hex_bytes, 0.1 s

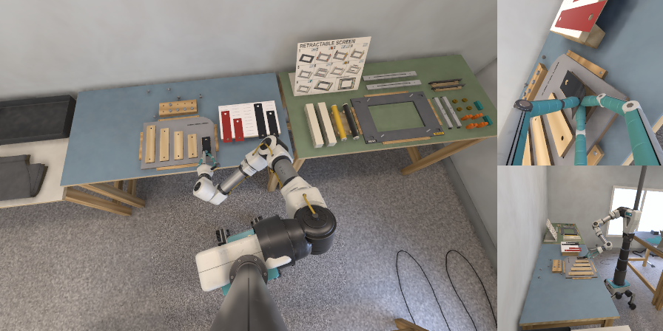R -236 1099 496, -11 50 86, 5 86 -50, 1, tips 0 -8 198, 7 3 199, -4 4 200. Base. Camera 1136, 0 93 36, 100 0 0

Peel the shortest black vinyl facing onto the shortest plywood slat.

800800800800800800F238007BC80283E81F8007BC8297F4800800800
